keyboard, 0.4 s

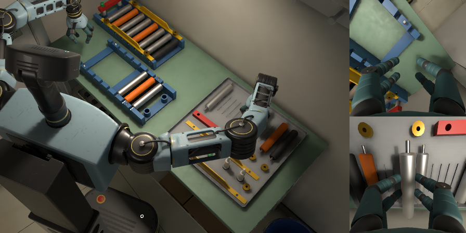R 316 1190 733, 0 100 0, -72 0 69, 22, tips 19 -18 130, 19 20 131, -19 20 131, -19 -19 130. L -403 1130 1107, 0 100 0, -100 0 3, 32, tips 19 24 131, 19 -24 130, -19 -24 131, -19 25 131. Base. Camera 1264, 0 85 53, 100 0 0

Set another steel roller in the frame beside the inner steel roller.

R> a111 r24 w47 q3 x15 L> a1 f4
